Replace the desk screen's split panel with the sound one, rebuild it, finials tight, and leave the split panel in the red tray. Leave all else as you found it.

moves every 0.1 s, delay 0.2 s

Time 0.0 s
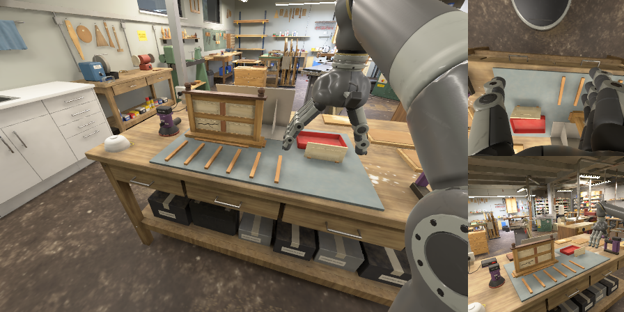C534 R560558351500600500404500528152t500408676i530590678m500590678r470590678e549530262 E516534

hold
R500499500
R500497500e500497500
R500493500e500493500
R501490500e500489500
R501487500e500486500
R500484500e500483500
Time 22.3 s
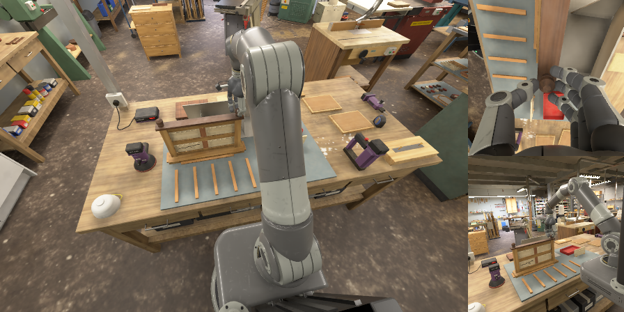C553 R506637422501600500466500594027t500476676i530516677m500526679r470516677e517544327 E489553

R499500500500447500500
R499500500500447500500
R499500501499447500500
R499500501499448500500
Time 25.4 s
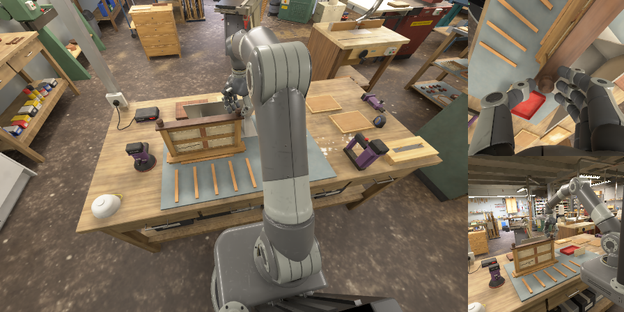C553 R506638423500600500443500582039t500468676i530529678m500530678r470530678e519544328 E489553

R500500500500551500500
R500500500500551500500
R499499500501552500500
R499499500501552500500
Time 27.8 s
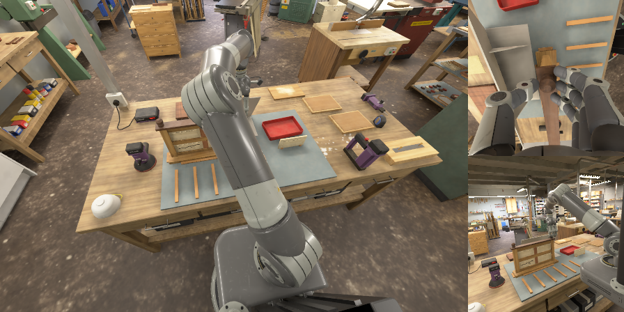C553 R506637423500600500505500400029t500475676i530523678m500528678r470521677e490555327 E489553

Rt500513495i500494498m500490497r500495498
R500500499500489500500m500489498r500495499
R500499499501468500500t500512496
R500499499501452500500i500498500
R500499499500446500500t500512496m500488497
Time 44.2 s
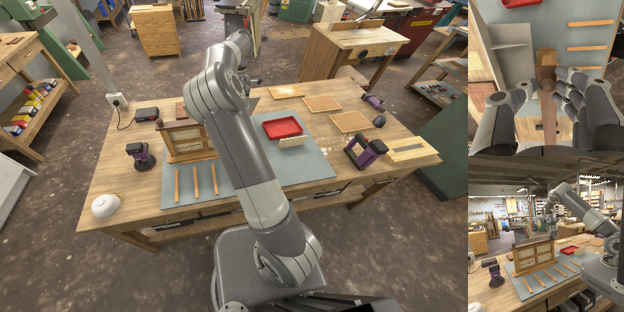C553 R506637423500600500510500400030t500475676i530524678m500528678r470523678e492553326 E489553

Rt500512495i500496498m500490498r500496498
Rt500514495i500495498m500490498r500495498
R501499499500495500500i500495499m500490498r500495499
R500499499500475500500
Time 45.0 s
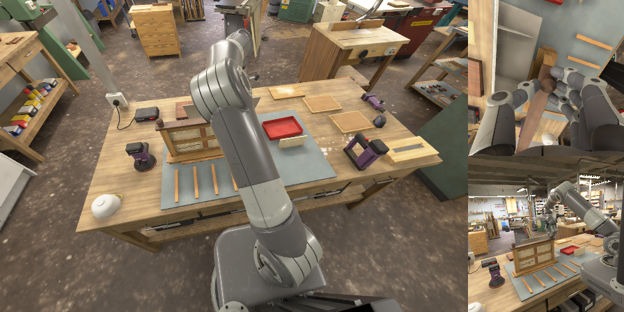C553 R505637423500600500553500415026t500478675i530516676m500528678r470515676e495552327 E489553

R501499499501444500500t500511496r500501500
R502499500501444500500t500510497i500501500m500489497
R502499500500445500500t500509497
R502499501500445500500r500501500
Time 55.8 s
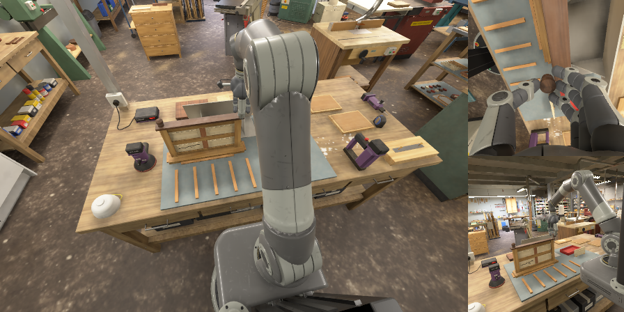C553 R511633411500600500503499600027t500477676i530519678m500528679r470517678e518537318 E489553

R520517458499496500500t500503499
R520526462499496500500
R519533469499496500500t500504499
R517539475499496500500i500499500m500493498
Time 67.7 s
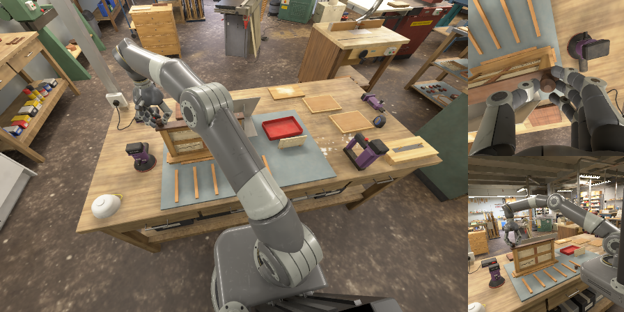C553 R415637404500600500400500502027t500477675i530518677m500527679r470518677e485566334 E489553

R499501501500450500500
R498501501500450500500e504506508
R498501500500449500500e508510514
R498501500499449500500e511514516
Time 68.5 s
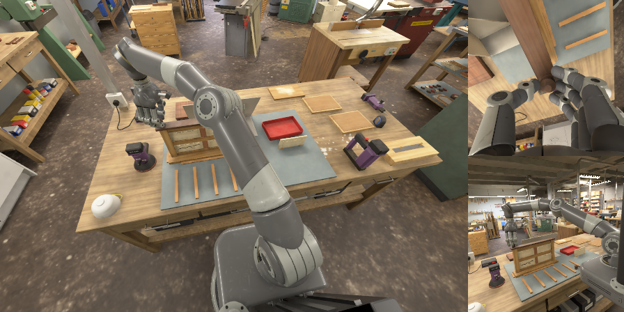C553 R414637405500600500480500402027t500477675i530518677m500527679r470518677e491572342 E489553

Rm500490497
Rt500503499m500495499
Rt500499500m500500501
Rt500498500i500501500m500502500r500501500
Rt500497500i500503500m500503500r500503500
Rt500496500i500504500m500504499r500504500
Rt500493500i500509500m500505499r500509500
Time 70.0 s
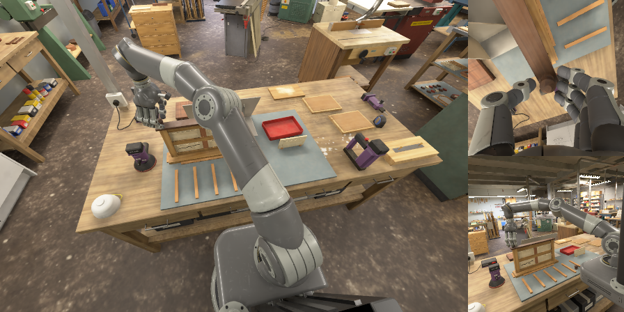C553 R414637404500600500459500409039t500468676i530529678m500531678r470529678e489571340 E489553

R501500500500549500500
R501500499500549500500
R500500498500548500500
R500500499500548500500
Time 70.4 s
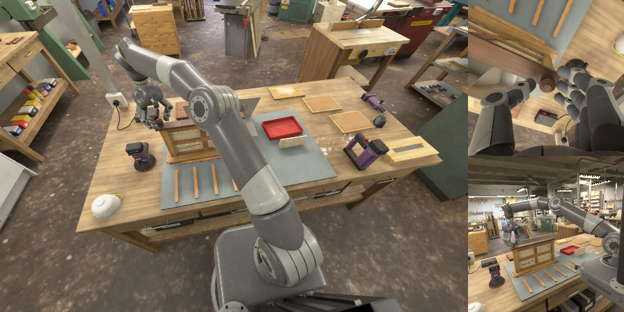C553 R414637404500600500408500461039t500468676i530529678m500531678r470529678e488569338 E489553

R501500500500548500500
R501500499500548500500
R500500498500548500500
R499499499500548500500e499500499
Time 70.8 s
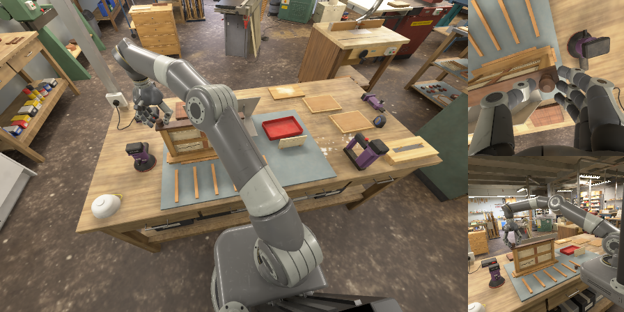C553 R415637404500600500405500532039t500468676i530529678m500531678r470529678e487568337 E489553

R499499500500548500500
R500500500500548500500
R500500499500549500500
R499500499500550501500
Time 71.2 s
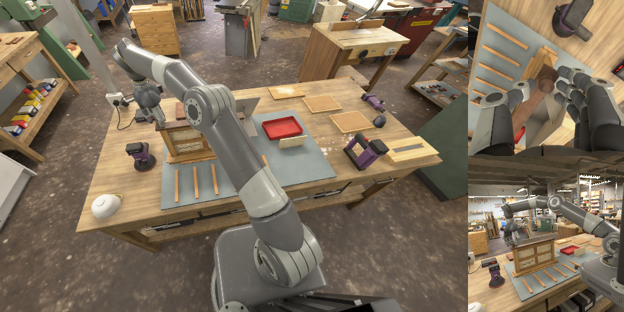C553 R414637403500600500452500588039t500468676i530529678m500531678r470529678e486568336 E489553

R499500500500550500500
R499500500500550500500
R499500500500551500500
R500499500500551500500
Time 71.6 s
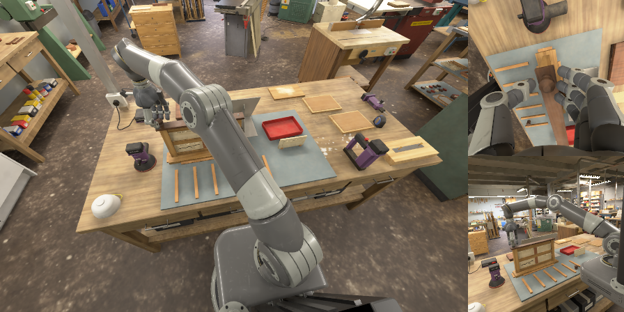C553 R414637403500600500516500599039t500468676i530529678m500531678r470529678e484568334 E489553

R499499501500550500500
R499500501501550500500
R499500501501550500500
R500499501500550500500e498501499
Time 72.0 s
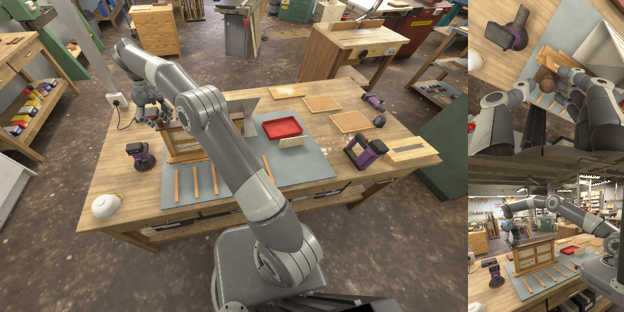C553 R413637404500600500581500559039t500468676i530529678m500531678r470529678e482568333 E489553

R501500501500551500500
R501501501500551500500
R500500500500550500500
R500499500500550500500
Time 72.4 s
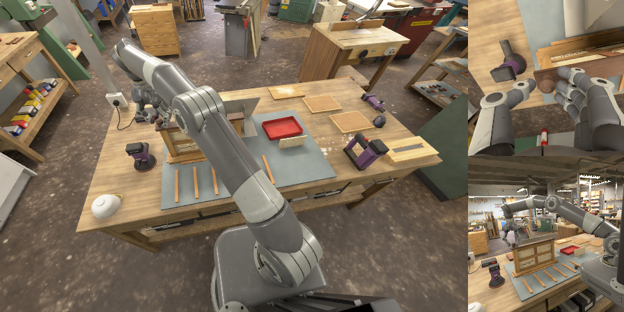C553 R413638404500600500599500486039t500468676i530529678m500531678r470529678e480568331 E489553

R501500501500550500500
R501500501500540500500t500504500i500495500m500495500r500495500
R501500501500521500500
R500500500t500504500m500495500
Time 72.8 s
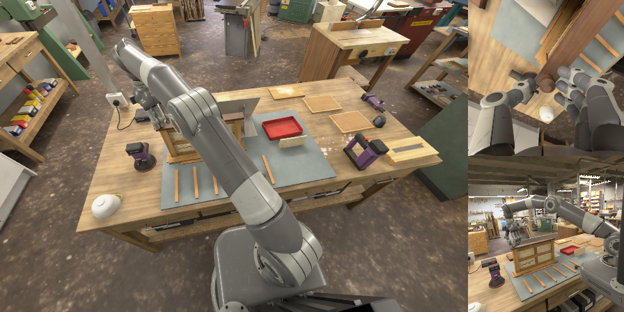C553 R414637404500600500558500419038t500469676i530529678m500530678r470529678e478568329 E489553

Rt500504500i500495500m500500499r500495500
Rt500504500i500495500r500496500
Rt500504500i500496500r500496500
Rt500501500i500501500m500499500r500501500
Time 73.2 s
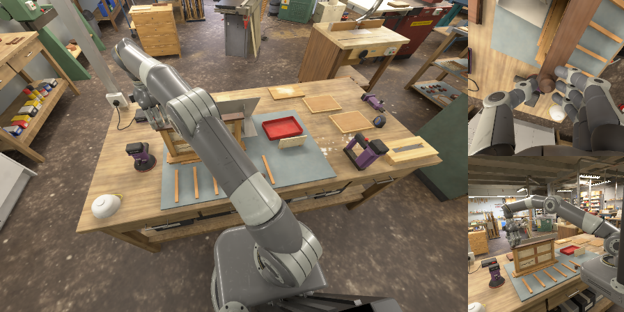C553 R414637404500600500554500416032t500473676i530523678m500528678r470523678e478568329 E489553

Rt500504499i500499500m500496500r500499500
Rt500509497i500497499m500493499r500496499
Rt500513495i500493498m500491498r500493498
R500499500500490500500
R500499499500471500500t500513495i500494498m500489497r500495498
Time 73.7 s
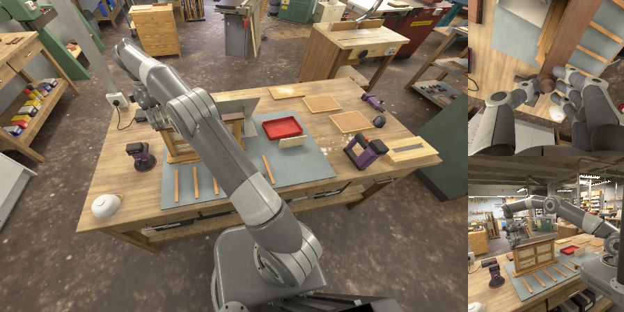C553 R413638404500600500554500416027t500477675i530519677m500528678r470519677e478568329 E489553

R500499499500456500500t500512496
R500499499500451500500
R501499499500450500500i500499500r500499500
R501499499500450501500t500510496
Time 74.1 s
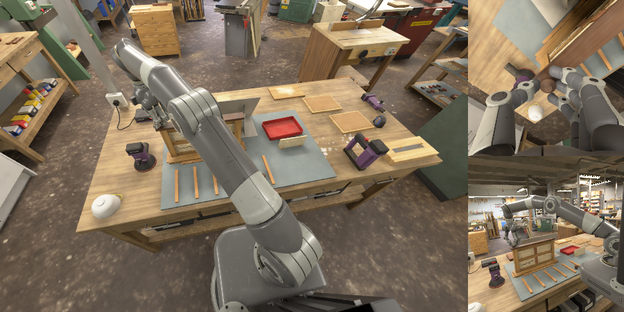C553 R413638404500600500591500459026t500478675i530513675m500528678r470514675e479568330 E489553

R501499499500450501500t500509497i500501501m500489498
R502499499500451500500r500500501e508498505
R502499500501451500500r500501501
R502499501500450501500t500508497
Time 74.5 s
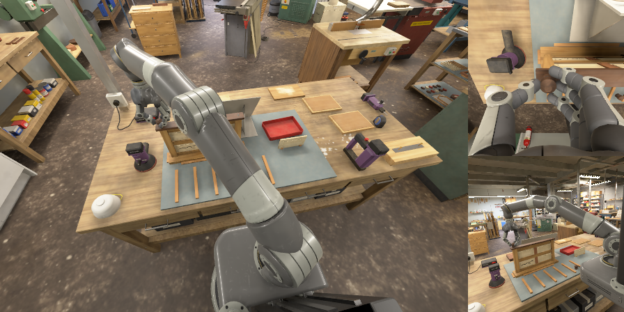C553 R413638404500600500597500524026t500478675i530514676m500528678r470514675e480568331 E489553

R502499501500450500500t500508498m500490498
R502500501500451500500t500507498i500501500m500492498r500501500
R501500501500451500500t500506498
R501500501500450500500t500505498i500502500r500502500
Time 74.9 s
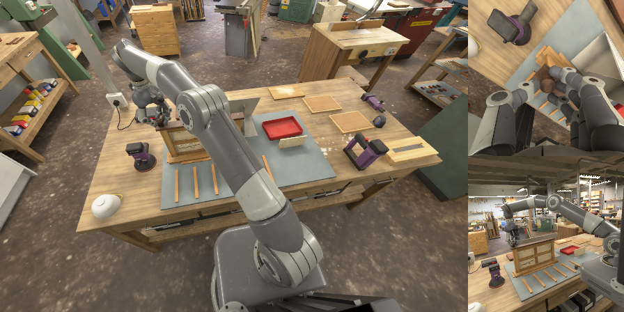C553 R414637403500600500554499584027t500477675i530514676m500527679r470514676e483567333 E489553

R501500501499450500500i500502501r500502501
R500500501499450500500
R500500501500450500500t500507498r500500501
R500500500500451501500t500509498i500499500r500499500e508502506
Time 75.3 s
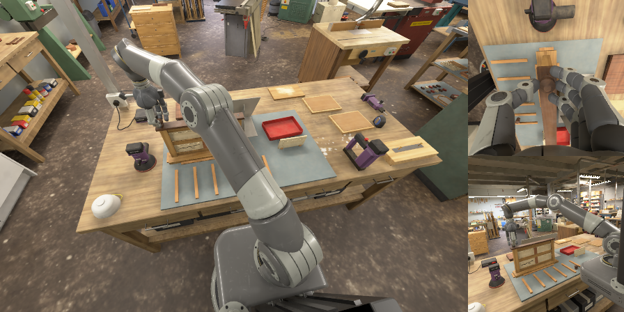C553 R414637403500600500472500596027t500476676i530516677m500527678r470517677e485568335 E489553

R500500501500451500500
R500500501500450500500t500508498
R500500501500450500500t500506498
R500500501500451500500t500505498i500501500m500494498r500501500
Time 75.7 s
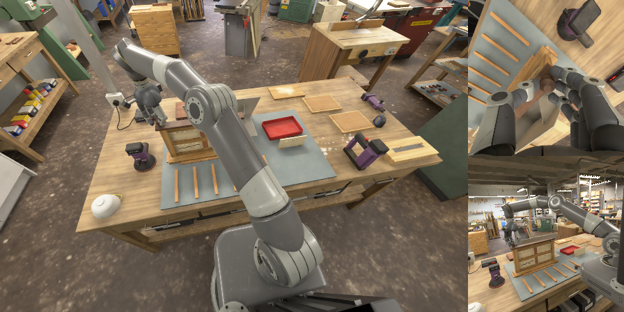C553 R414637404500600500414500551027t500476676i530516677m500527678r470516677e487568337 E489553

R499500501500451500500t500504498i500502500
R499500501500452500500t500504499m500495499e503505506
R499500501499452500500r500501500
R499500501499452500500t500507498i500499500m500494499
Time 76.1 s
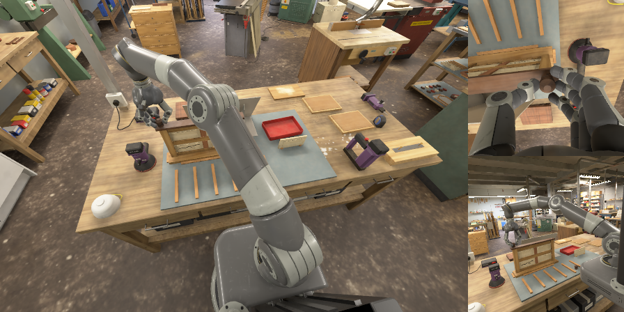C553 R415637404500600501402500479028t500476676i530517677m500527678r470517677e489569339 E489553

R499500500500453500500m500493498r500499500
R499500500501453500500t500507498
R499500500500452500500e504506507
R499500500500452500500t500506498e506510511
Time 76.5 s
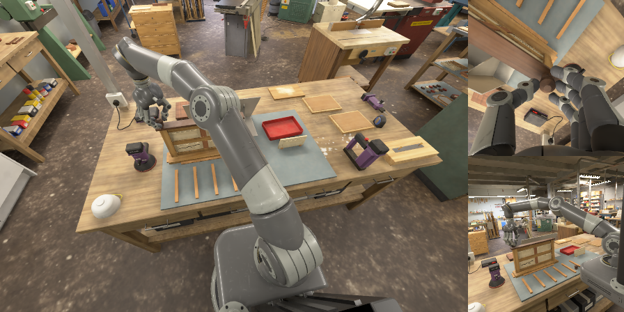C553 R414637404500600500434500425027t500476676i530516677m500527679r470517677e489570340 E489553

R499500500500453500500t500505498i500501500r500501500e505510509
R499500499500459500500
R499500499500476500500t500504499
hold
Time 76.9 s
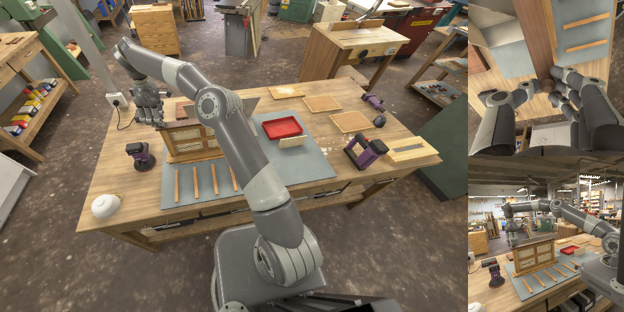C553 R414637404500600500499500400027t500477676i530516677m500527679r470517677e491573343 E489553

Rt500506498i500499500r500499500
R500500500
Rt500504499m500495499
Rt500501500i500501500m500499500r500501500
Rt500499500i500502500m500501500r500502500
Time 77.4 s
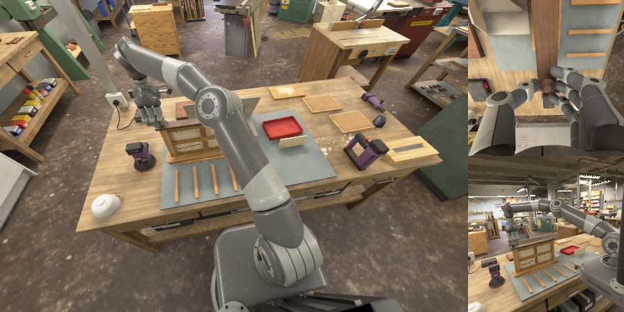C553 R414637405500600500512500401028t500476676i530517677m500528679r470517677e491574343 E489553

Rt500497500i500504500m500502500r500504500
Rt500496500i500505500m500504500r500505500
Rt500494500i500508500m500505500r500508500
Rt500494500i500509501r500510501
Ri500508501m500500499
Rm500498500
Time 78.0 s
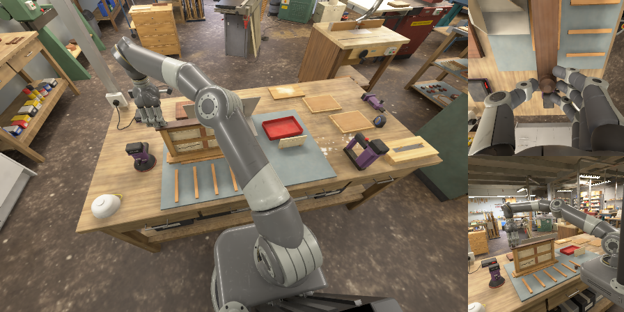C553 R414637404500600500512500401035t500473676i530521677m500531679r470522677e491574343 E489553

Rm500497499
R501500500500506500500i500502500m500498500
R501500499500524500500r500501500e498494496
R501500499500540500500e493489490
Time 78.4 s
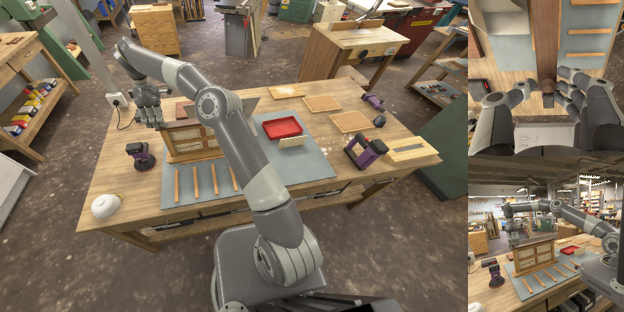C553 R414637404500600500511500401039t500468676i530529678m500531678r470529678e491574343 E489553

R500499499500548500500e488488485
R501499500500551500500e486489483
R501499500500551500500e488490485
R501499500500550500500
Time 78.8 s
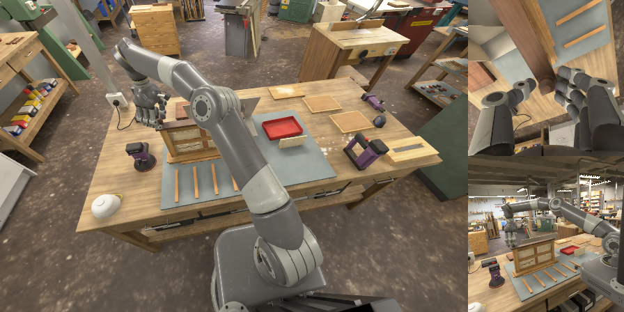C553 R414637404500600500461500408039t500468676i530530678m500530678r470530678e488570339 E489553

R501499500500550500500
R501500500500549500500
R500500499500549500500
R500500498500550500500
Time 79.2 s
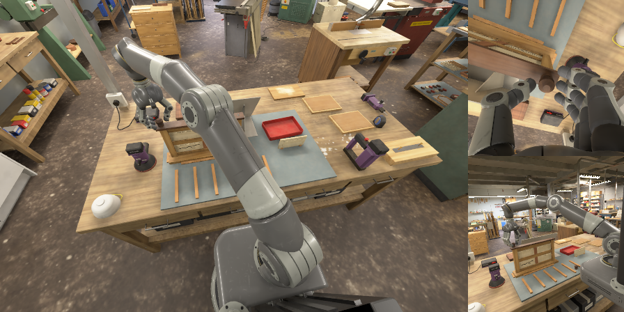C553 R414637404500600500404500470039t500468676i530530678m500530678r470530678e484568334 E489553

R500500499500550500500
R500500499500549500500
R500500499500549500500
R500500499500549500500
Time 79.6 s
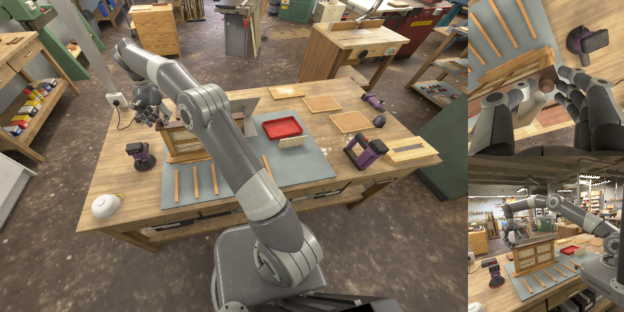C553 R414637404500600500407500536039t500468676i530530678m500530678r470530678e483567333 E489553

R500500499500549500500
R500500500500550500500
R500500500500550500500
R500500500500550500500
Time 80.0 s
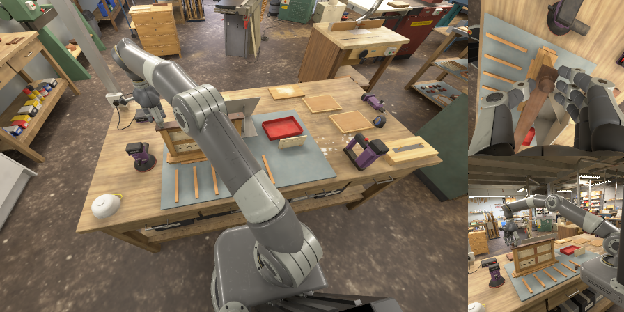C553 R414637403500600500465500594039t500468676i530530678m500530678r470530678e480566330 E489553

R499500500500550500500
R499500500500551500500
R499500501500552500500
R499499501500552500500
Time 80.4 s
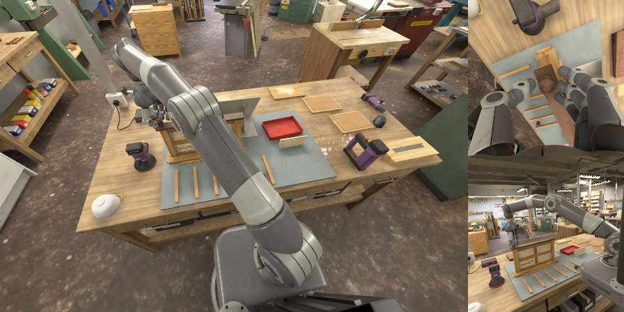C553 R414637403500600500531500595039t500468676i530530678m500530678r470530678e478567329 E489553

R500499501500552500500
R500500500500552500500
R500500500500551500500
R500500501500551500500
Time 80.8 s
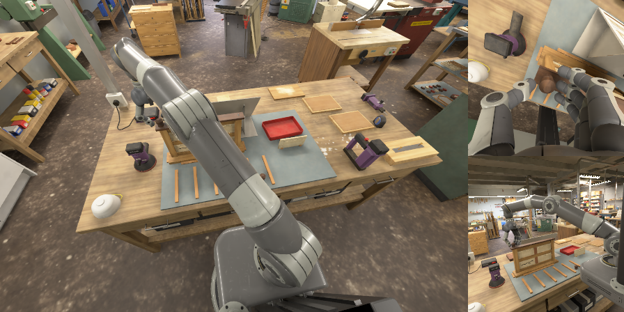C553 R413637404500600500593500536039t500468676i530530678m500530678r470530678e475568327 E489553

R500500501500552500500
R501500501500552500500
R501500500500552499500
R501500500500548499500t500505500i500496500m500495500r500496500
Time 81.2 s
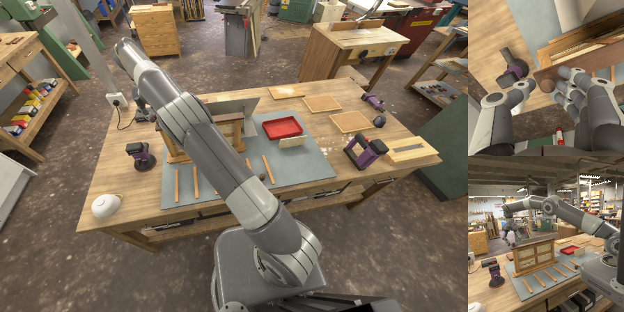C553 R413637404500600500595500468039t500468676i530530678m500530678r470530678e473569325 E489553

R500500500500529500500i500490500r500495500
R501500501500510500500t500505500i500496500m500494500r500495500
Rt500505500i500495500m500500499r500495500
Rt500505500i500497500m500500499r500495500
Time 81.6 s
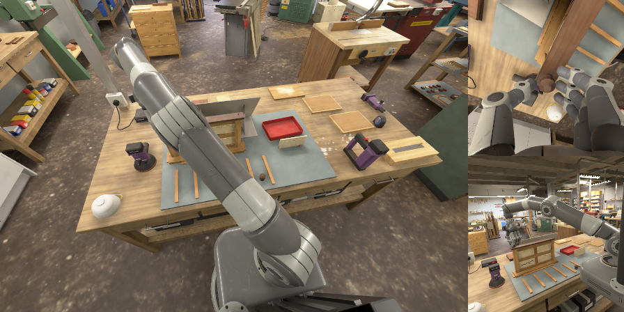C553 R414637404500600500555500416032t500472676i530525678m500527679r470526678e471570324 E489553

R500500500t500503499i500498500m500497499r500499500
Rt500507497i500496499m500493499r500498499
Rt500512495i500494498m500489498r500496498
R500499500500496500500t500513495r500495498
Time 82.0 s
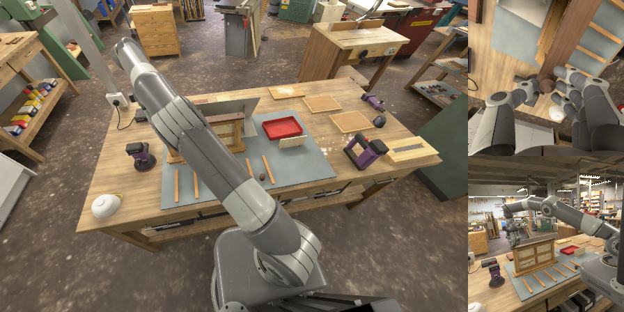C553 R414637404500600500555500416029t500475676i530522678m500528678r470522678e471570324 E489553

R500499500500478500500t500514495i500494498m500488497r500494498
R500499499501458500500
R500499499501450501500m500487497
R501499499500448500500t500512496i500499500
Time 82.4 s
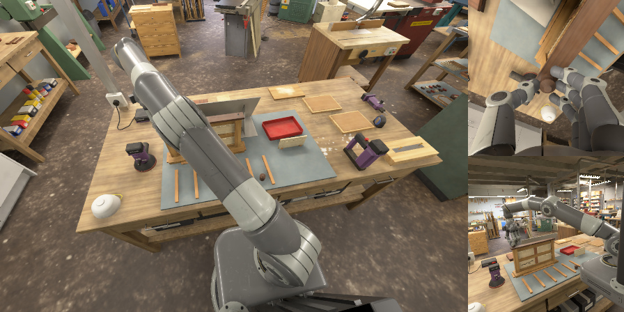C553 R413637404500600500579500439026t500477675i530515676m500527678r470517676e472570324 E489553

R501499499500448500500
R501499499500448500500t500511496
R501499499500448501500i500501501m500488497r500500501
R501499500500448501500t500510497r500501501
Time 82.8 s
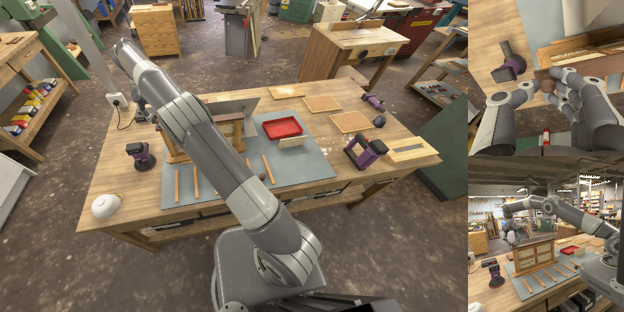C553 R413637404500600500600500503026t500478675i530514676m500527679r470516675e474568326 E489553

R501499500500448500500t500509497
R501499500500448500500
R501499501500448501500t500508497i500501500m500489497r500501500
R501499501500448501500t500507497r500502500
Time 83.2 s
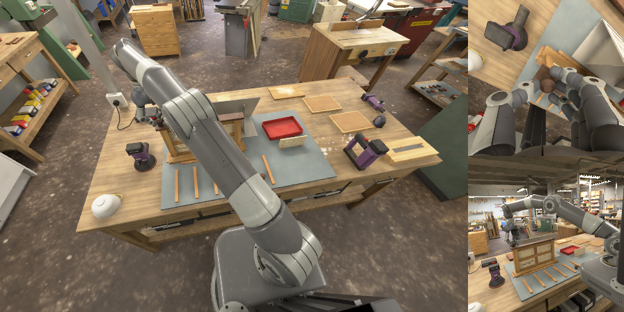C553 R414637403501600500560500580027t500477675i530515676m500527679r470516676e477567328 E489553

R501500501500449500500t500506498i500502500m500490497
R501500500500449500500t500507498
R501499501500450500500t500510497i500499500m500490497r500499500
R501499501500451500500t500511496m500489497
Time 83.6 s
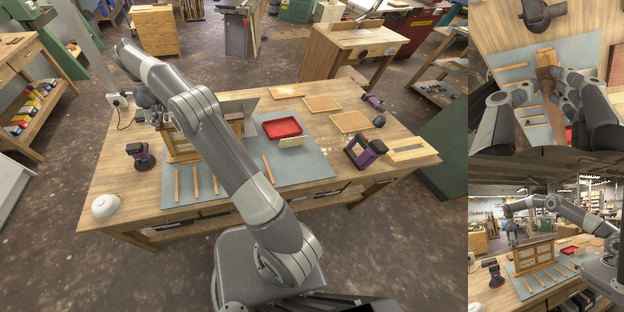C553 R414637403500600500496500600027t500476675i530516676m500526678r470518676e479566329 E489553

R500499501500451500500t500512496r500498500
R500499501500450500500
R500499501500450500500t500510497
R500499501500450500500
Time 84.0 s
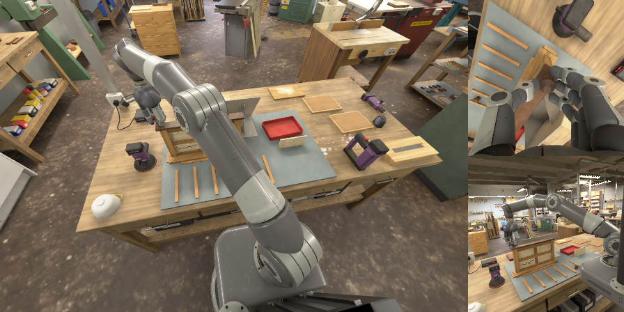C553 R414637404500600500429500570026t500476676i530515676m500526678r470517676e481566331 E489553

R499500501500450500500t500509497i500501500m500490497r500501500
R499500501500451500500
R499499501500451500500t500508497
R499499501500450500500
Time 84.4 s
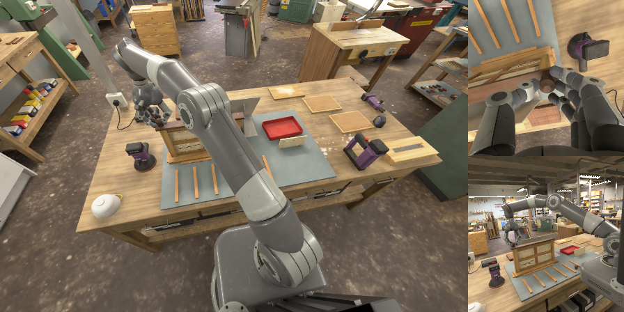C553 R414637404500600500400500492027t500476676i530516676m500526678r470517676e484566333 E489553

R499500501500450500500
R499500500500450500500e507507511
R498500500500449499500e511511516
R499500500500449500500t500510497e512512518
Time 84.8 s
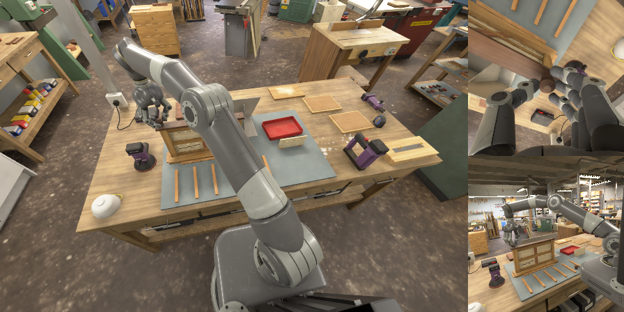C553 R414637404500600500427500432027t500476675i530516676m500526678r470517676e485567335 E489553

R499499500500451500500i500499500m500489497e512513517
R499499500500454500500e508514514
R499499500499469500500
R499499499500488500500t500508497
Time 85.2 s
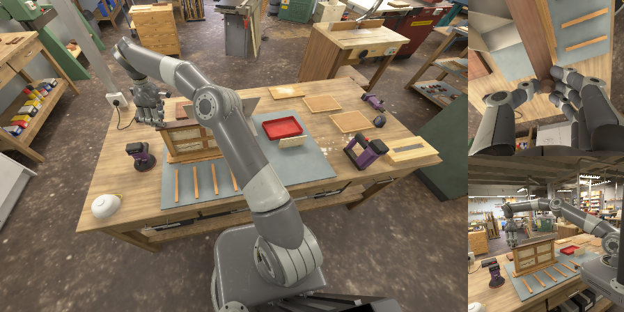C553 R414637404500600500493500400027t500477676i530516676m500527679r470517676e490572341 E489553

Rt500507498i500501500
R500500499500500500500m500489497
hold
Rt500506498m500491497r500501500
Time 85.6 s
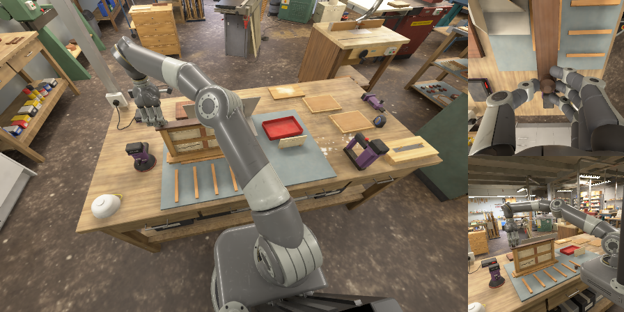C553 R414637404500600500513500401027t500477676i530516676m500527679r470517676e491574343 E489553

Rt500502499m500496499
Rt500499500m500501500
Rt500498500i500502500m500502500r500502500
Rt500497500i500503500m500503500r500503500
Rt500496500i500505500m500504500r500504500
Rt500493500i500510501m500505500r500508501
Ri500510501m500501499r500508501
Rt500496500i500508501m500499499r500507501
